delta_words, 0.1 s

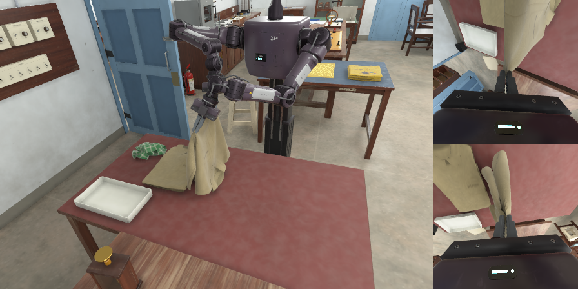R -51 545 1158, -6 92 -38, 92 -9 -37, 4. L -127 543 951, -51 84 -20, 84 42 -34, 3. Base. Camera 932, -4 55 83, 100 7 0

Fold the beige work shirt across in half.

R right 19 down 12 near 7 tipaway 0 close 4 L right 18 down 13 near 8 tipaway 0 close 3 B500500500
